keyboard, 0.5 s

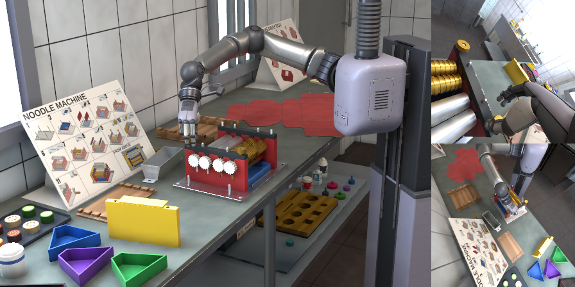R -86 574 1570, 0 100 0, -17 0 -98, 36, tips 14 10 105, 20 59 105, 5 58 105, -8 36 47. Base. Camera 714, -1 35 94, 100 3 0

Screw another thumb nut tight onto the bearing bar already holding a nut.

> a18 w2 x15 thumb -2 5 -1
